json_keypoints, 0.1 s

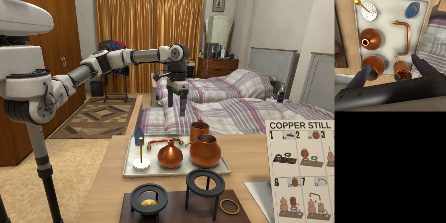R 691 211 211, 0 0 -100, -42 91 0, 106. Base. Camera 667 -556 477, -1 94 -34, 100 3 3
{"arm": {"points": [691.1, 210.7, 330.5, 716.9, 153.3, 210.5, 664.4, 267.8, 210.5]}, "base": [0.0, 0.0, 0.000]}

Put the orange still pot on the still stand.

{"arm": {"points": [738.1, 184.9, 318.5, 772.2, 131.5, 198.7, 705.2, 238.2, 198.3]}, "base": [-0.1, 0.0, 0.000]}
